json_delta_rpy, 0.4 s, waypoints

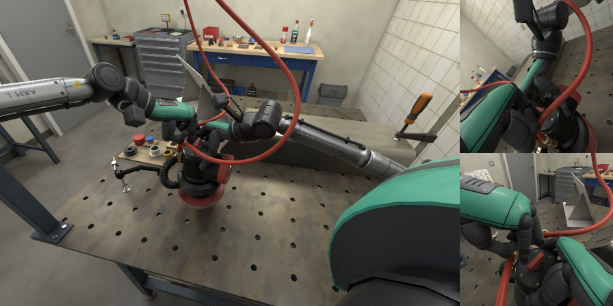R 478 -193 220, 15 62 -77, 97 -24 -1, 77, tips 6 4 124, 21 95 125, 4 97 126, -13 96 122, -27 87 110. L 481 -178 261, 1 -17 -98, -4 98 -17, 0, tips 21 -44 80, 17 -46 124, 6 -44 74, -10 -40 66, -22 -38 60. Base. Head -32 38. Camera 92 -47 563, 64 -42 -64, -53 -85 2

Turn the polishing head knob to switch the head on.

{"right": {"position": {"x": -1.3, "y": -1.4, "z": 6.2}, "rotation": {"roll": 0.1, "pitch": -0.4, "yaw": -0.6}, "grip": 0.64, "thumb": {"thumb_x": 13.0, "thumb_y": 60.2, "thumb_z": -18.6}, "index": {"index_x": -0.9, "index_y": -28.7, "index_z": -0.6}, "middle": {"middle_x": 0.9, "middle_y": -24.5, "middle_z": -2.3}, "ring": {"ring_x": 0.8, "ring_y": -6.3, "ring_z": 0.6}, "little": {"little_x": -0.3, "little_y": 1.3, "little_z": -0.8}}, "left": {"position": {"x": -16.7, "y": -6.9, "z": -0.6}, "rotation": {"roll": -0.1, "pitch": 0.0, "yaw": 0.0}, "thumb": {"thumb_x": 0.3, "thumb_y": 0.0, "thumb_z": 0.1}, "index": {"index_x": -0.4, "index_y": -0.7, "index_z": 0.3}, "middle": {"middle_x": 0.0, "middle_y": 0.0, "middle_z": -0.1}, "ring": {"ring_x": 0.0, "ring_y": 0.3, "ring_z": 0.0}, "little": {"little_x": -0.2, "little_y": -0.3, "little_z": 0.4}}, "base": {"forward": 0.3, "left": 0.2, "turn_left": 0.0}, "head": {"pan": 0.5, "tilt": 0.0}}
